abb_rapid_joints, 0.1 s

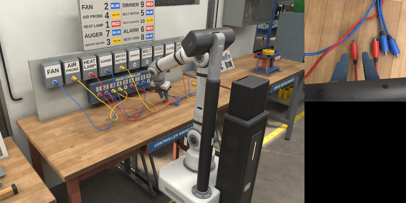R joints 3 -3 121 -29 58 89, 441 -112 43, 10 -42 -90, -97 -23 0, 25. Torso joints 213. Base. Camera -616 932 661, 68 -61 -40, -67 -75 1
MoveAbsJ [2.9,-3.3,121.3,-29.4,58.0,88.7], vmax, fine, tool0;
g_MoveTo 25.1;
Set_torso [212.8];
Set_base [0.0,0.0,0.0];

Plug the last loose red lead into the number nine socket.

MoveAbsJ [2.8,-3.3,121.2,-29.5,58.0,88.8], vmax, fine, tool0;
g_MoveTo 29.6;
